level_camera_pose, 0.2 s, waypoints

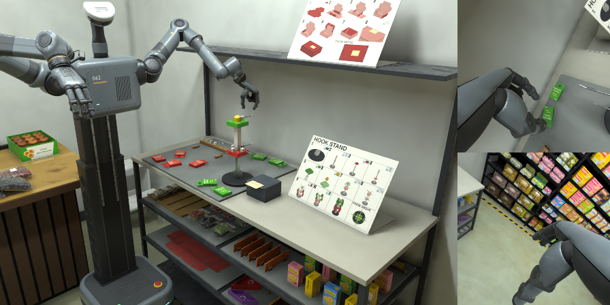R -464 286 1147, 0 100 0, 67 0 -74, 96, tips 17 -13 122, 29 106 123, 6 107 125, -18 107 121. L 96 456 1880, -13 99 6, -97 -11 -24, 22, tips 17 -20 124, 26 -73 125, 6 -44 75, -13 -41 67. Base. Camera 806, 0 35 94, 100 1 0
R384571537500600500567500426096t500500500i500500500m500500500r500500500 L524614720487599506403489476022t500500500i500500500m500500500r500500500 B500500500

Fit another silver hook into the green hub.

L520619733485599506414490451022m500500499r500500499
